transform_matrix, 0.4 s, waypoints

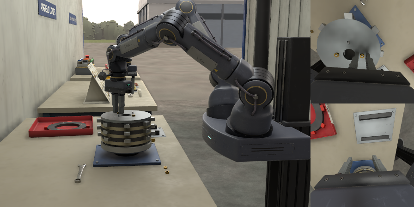R 490 -298 1041, 0 0 -100, -100 0 0, 62. L 518 -76 999, 0 0 -100, 68 -73 0, 21. Base. Camera 516 1374 1289, -10 -98 -18, -100 10 0
right matrix: 0.005 -1.000 0.001 0.490 -1.000 -0.005 0.004 -0.298 -0.004 -0.001 -1.000 1.041; gripper: 0.062
left matrix: 0.734 0.679 0.003 0.518 0.679 -0.734 0.004 -0.076 0.005 0.000 -1.000 0.999; gripper: 0.021
base: 0.000 0.000 0.000

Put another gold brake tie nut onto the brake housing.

right matrix: 0.005 -1.000 0.002 0.490 -1.000 -0.005 0.003 -0.298 -0.003 -0.002 -1.000 1.041
left matrix: 0.704 0.710 0.001 0.512 0.710 -0.704 -0.003 -0.068 -0.001 0.003 -1.000 1.020; gripper: 0.024
